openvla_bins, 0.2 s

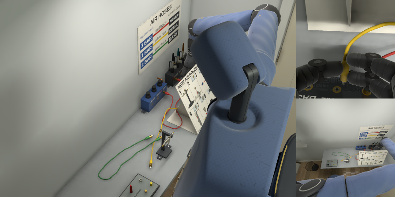R 247 -132 2091, -1 66 75, -57 61 -55, 4, tips 0 -15 159, 15 10 161, -15 13 161. Base. Camera 1391, -1 -73 -68

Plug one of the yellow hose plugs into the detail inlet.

129 128 143 116 122 124 0 128 128 128 128 128 128 128 128 128 128 128 128
